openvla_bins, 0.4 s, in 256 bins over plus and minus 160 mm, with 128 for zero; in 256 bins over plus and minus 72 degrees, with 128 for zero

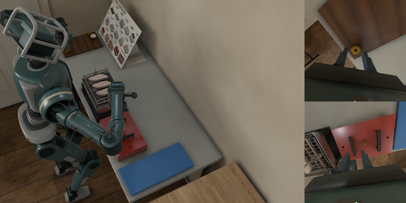R -174 66 1678, -3 63 78, 46 70 -55, 33. L -584 -361 2161, -3 62 78, 95 25 -16, 44. Base. Camera 2319, 3 -63 -78

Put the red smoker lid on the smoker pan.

154 187 114 128 128 128 77 128 128 128 128 128 128 102 128 128 128
